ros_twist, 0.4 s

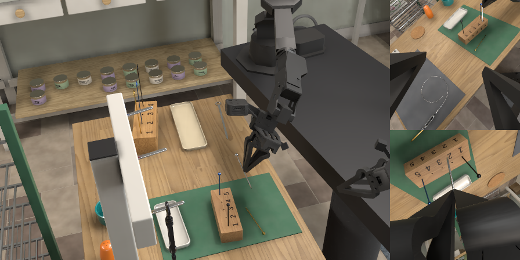R 390 17 164, 56 10 -82, 27 92 30, 1. L 297 260 283, 56 -53 -64, -83 -40 -40, 66. Camera 773 759 932, -26 -74 -62, -93 37 -5

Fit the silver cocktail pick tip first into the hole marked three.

right_twist: {linear: {x: 0.013, y: 0.021, z: -0.009}, angular: {x: -0.40, y: -0.42, z: 0.43}}
right_gripper: {position: 0.000}
left_twist: {linear: {x: 0.000, y: 0.000, z: 0.000}, angular: {x: 0.00, y: 0.00, z: 0.00}}
left_gripper: {position: 0.066}
